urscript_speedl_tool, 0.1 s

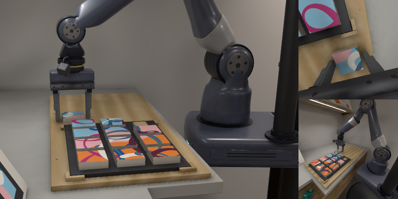R -195 312 1035, 1 100 0, -97 1 -25, 67. Camera 338, 1 25 97, 100 -2 0

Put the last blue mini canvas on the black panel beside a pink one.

speedl(in_tool([0.000, 0.000, 0.004, 0.01, 0.00, -0.04]), a=5)
rq_move(150)
